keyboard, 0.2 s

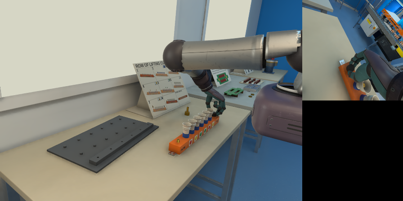R 337 363 1037, 0 100 0, 100 0 3, 19, tips 15 32 124, 23 67 125, 5 66 125, -10 41 58, -22 40 53. Base. Camera 418, 2 29 96, 100 -6 0

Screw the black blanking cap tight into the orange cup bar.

> d1 w1 e22 x15 little 0 1 -1
